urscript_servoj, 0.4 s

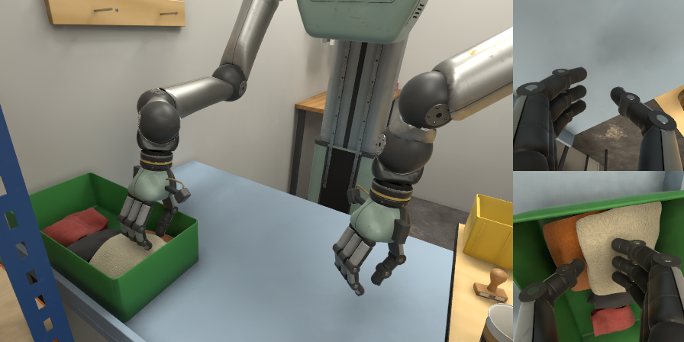R joints 20 7 -9 76 -47 -79 55, 595 -182 95, 20 0 -98, 98 -1 20, 32, tips 0 -26 145, 23 24 147, 0 24 147, -23 24 147. L joints 79 41 -120 103 -50 -23 103, 468 223 113, 14 0 -99, -70 71 -10, 28, tips 0 24 145, 23 -22 147, 0 -22 146, -23 -22 147. Torso joints 939. Base. Camera 922 271 506, -76 -47 -44, -55 83 5
servoj([0.3445, 0.1236, -0.1587, 1.3233, -0.8203, -1.3787, 0.9584]) # right
rq_move(191) # right
set_thumb([0.000, -0.026, 0.145]) # right
set_index([0.023, 0.024, 0.147]) # right
set_middle([0.000, 0.024, 0.147]) # right
set_ring([-0.023, 0.024, 0.147]) # right
servoj([1.3767, 0.7153, -2.0957, 1.7976, -0.8794, -0.4037, 1.7896]) # left
rq_move(197) # left
set_thumb([0.000, 0.024, 0.145]) # left
set_index([0.023, -0.022, 0.147]) # left
set_middle([0.000, -0.022, 0.146]) # left
set_ring([-0.023, -0.022, 0.147]) # left
set_torso([0.939])
set_base([0.000, 0.000, 0.0000])

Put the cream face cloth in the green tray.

servoj([0.2478, 0.1360, -0.1432, 1.5210, -0.8406, -1.3968, 0.9900]) # right
rq_move(189) # right
rq_move(196) # left
set_index([0.023, -0.022, 0.146]) # left
set_middle([0.000, -0.023, 0.146]) # left
